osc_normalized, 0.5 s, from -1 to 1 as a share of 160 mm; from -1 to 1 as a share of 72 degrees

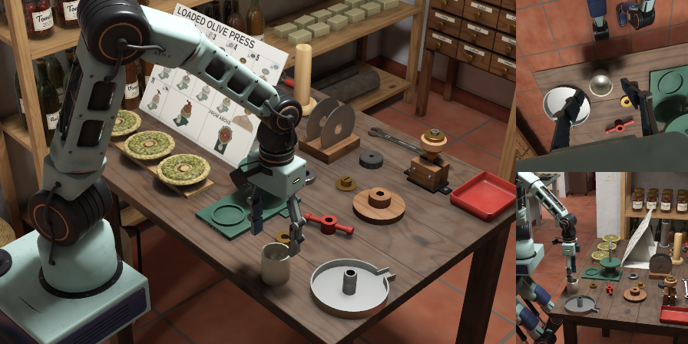R 352 -183 105, 1 0 -100, 0 100 0, 85. Base. Camera -546 -971 1059, 61 56 -56, 68 -73 0

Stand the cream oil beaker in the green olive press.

[-0.006, -0.005, -0.038, 0.000, -0.004, 0.000, -0.23, 0.000, 0.000, 0.000]
